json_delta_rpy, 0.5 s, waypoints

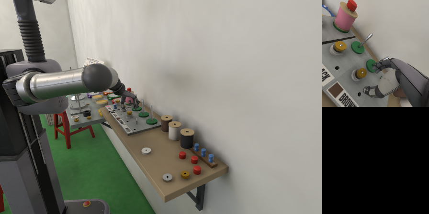R 396 114 72, 0 0 -100, 87 49 0, 47, tips 11 10 104, 21 69 105, 6 70 105, -8 34 51. Base. Camera 491 -835 462, 7 92 -38, 100 -7 -1

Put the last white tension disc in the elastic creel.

{"arm": {"position": {"x": 56.0, "y": -203.1, "z": -9.4}, "rotation": {"roll": 0.0, "pitch": 0.0, "yaw": -24.3}, "grip": 0.64, "thumb": {"thumb_x": 1.9, "thumb_y": -2.1, "thumb_z": 0.0}, "index": {"index_x": -1.4, "index_y": 1.6, "index_z": 0.0}, "middle": {"middle_x": -1.0, "middle_y": 0.8, "middle_z": 0.0}, "ring": {"ring_x": 0.0, "ring_y": -0.6, "ring_z": 4.5}}, "base": {"forward": -0.1, "left": -0.1, "turn_left": 0.0}}
